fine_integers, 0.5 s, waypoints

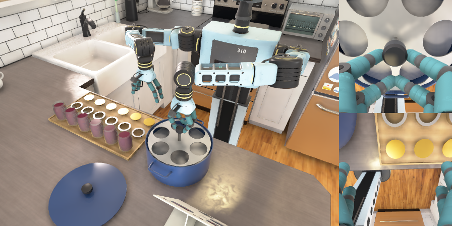R 363 -297 192, 0 0 -100, -4 -100 0, 112, tips 19 -66 131, 19 66 131, -19 66 131, -19 -66 131. L 469 -68 186, 0 1 -100, -5 -100 -1, 22, tips 18 18 130, 19 -20 131, -19 -5 125, -19 5 125. Base. Camera 1035 180 754, -68 -36 -64, -48 88 1
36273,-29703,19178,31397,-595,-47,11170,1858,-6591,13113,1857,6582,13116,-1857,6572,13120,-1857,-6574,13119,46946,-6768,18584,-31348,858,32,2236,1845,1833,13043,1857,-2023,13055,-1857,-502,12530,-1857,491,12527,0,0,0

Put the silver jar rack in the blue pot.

36224,-29714,19188,31397,-596,-43,11170,1858,-6583,13117,1857,6567,13123,-1857,6567,13123,-1857,-6567,13123,46864,-6757,11266,-31378,857,-50,780,1851,-869,11791,1857,2067,10557,-1857,1774,10998,-1857,-1781,10995,-11,-13,-1
